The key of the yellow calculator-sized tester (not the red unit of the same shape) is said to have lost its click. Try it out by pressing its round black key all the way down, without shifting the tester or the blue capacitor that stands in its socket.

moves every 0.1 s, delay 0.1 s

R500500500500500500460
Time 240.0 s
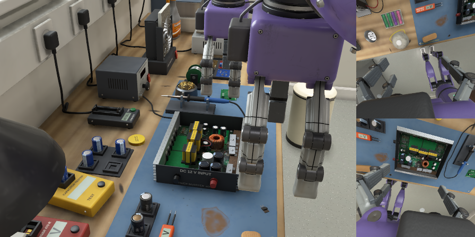C531 R525589443500600500521500598128e587541500 L529565344500600500520500598128e557519266

R493501497500499501460
R482503492500499504460
R470506487501498506460
R460507484501498508460
R456509482501497509460
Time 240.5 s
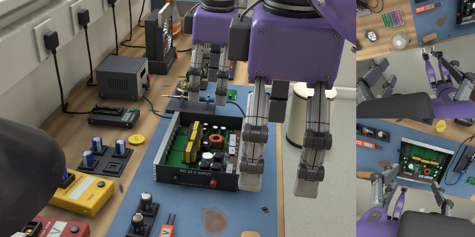C531 R516591439494600500518501598088e582543497 L529565344500600500520500598128e557519266

R456510481501497509460
R456511481502497510460
R456511482502497510460
R456513482501497510460
R456514482501497510460
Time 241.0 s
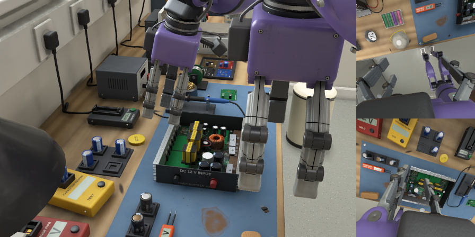C531 R492597429477597502513501599048e568548486 L529565344500600500520500598128e557519266

R457516482501497510460e483508480
R458518483501497510463
R459520483501497510500
R461524484501497510500
R464524486501497510500
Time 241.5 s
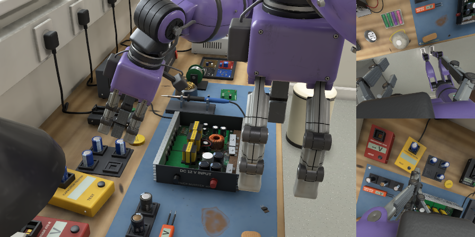C531 R468607419461592502507501600000e558554474 L529565344500600500520500598128e557518266

R471522488501498508500
R479519491501498506500
R485515494500498505500
R491510497500499504500
hold
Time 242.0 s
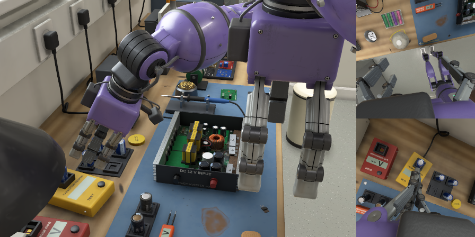C531 R456617414451587502503500600000e553561465 L529565344500600500520500598128e557518266

hold
R501500500
hold
hold
R498507501
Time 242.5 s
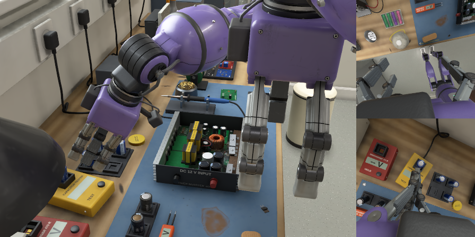C531 R455618414450587502503500600000e553562465 L529565344500600500520500598128e557518266

R496513501
R497515501
R498513500
R499511500
R500509500
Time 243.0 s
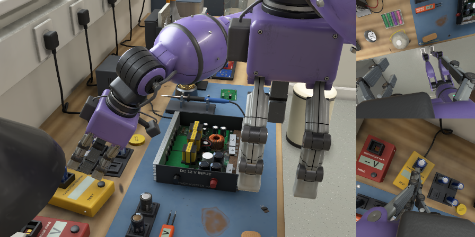C531 R454624414450587502503500600000e552564464 L529565344500600500520500598128e557518266

R500508500
R500508500
R500507500
R500508500
hold
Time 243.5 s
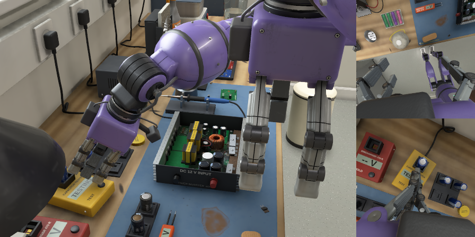C531 R454626414450586502503500600000e552566463 L529565344500600500520500598128e557518266

R500508501
hold
hold
R500495502
R501482502500500500540
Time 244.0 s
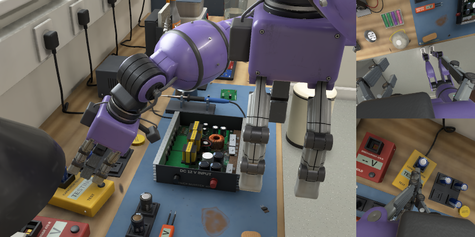C531 R454626414450587501503500600000e552566463 L529565344500600500520500598128e557518266

R504467500500500500540
R510459499500500500540
R519459499500500500540
R527462500500500500540
R533466499500500500540
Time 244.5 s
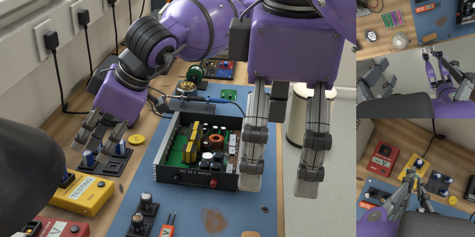C531 R460608414450586502503500600021e554557468 L529565344500600500520500598128e557518266

R538470498500500500540
R539476499500500499540
R536481499500500499540
R528487499500500499540
R520492499500500499527
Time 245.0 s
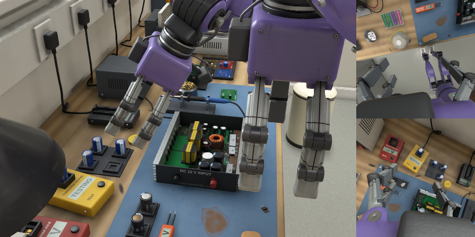C531 R480594414449586501503500600110e561549479 L529565344500600500520500598128e557518266

R511496500
hold
hold
hold
hold
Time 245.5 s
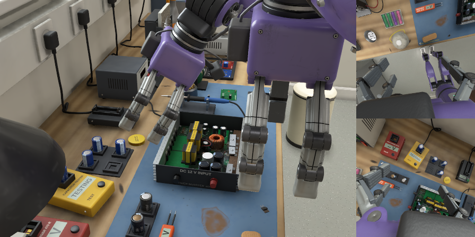C531 R484592414450586501503500600128e564548481 L529565344500600500520500598128e557518266

hold
hold
hold
hold
hold
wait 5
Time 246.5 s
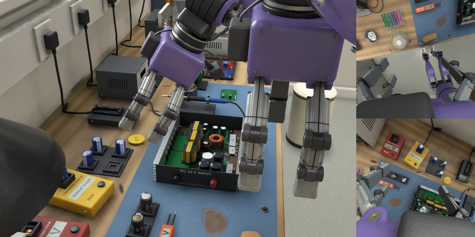C531 R484592413450587501503500600128e563548481 L529565344500600500520500598128e557518266

hold
hold
hold
hold
hold
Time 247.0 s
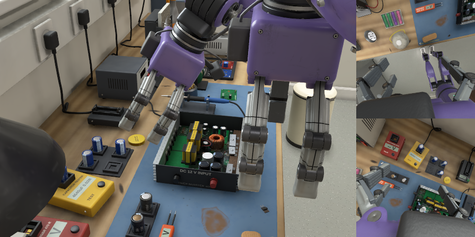C531 R484592413450587501503500600128e563548481 L529565344500600500520500598128e557518266

done
